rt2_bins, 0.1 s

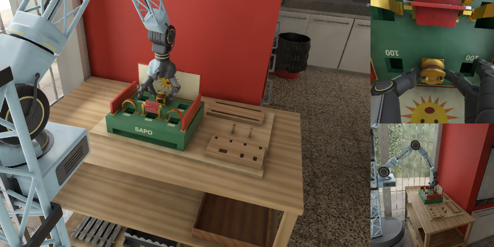R 724 -152 130, 6 1 -100, 7 100 1, 43, tips 0 -35 176, 30 94 176, 0 32 178, -30 94 176. Camera -403 -508 777, 81 18 -56, 24 -97 4

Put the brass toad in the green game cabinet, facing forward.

0 128 128 128 128 128 128 207 128 128 128 128 128 128 128 128 128 128 128 128
